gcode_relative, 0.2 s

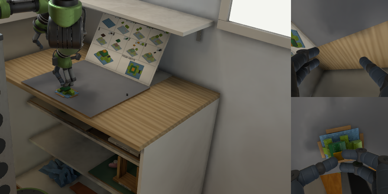R 323 77 44, 0 -4 -100, -9 -100 4, 3, tips 0 -11 129, 12 12 132, -12 6 129. L 402 250 162, 45 21 -87, -76 60 -25, 74, tips 0 46 145, 12 -45 147, -12 -45 146. Base. Camera -642 -1063 779, 71 53 -46, 62 -78 8

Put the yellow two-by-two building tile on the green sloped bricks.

T1 G91 G1 X0.8 Y0.1 Z-0.7 A0.1 B0.6 C-0.5 S0.0
T2 G91 G1 X0.0 Y0.0 Z0.0 A0.0 B0.0 C0.0 S74.3
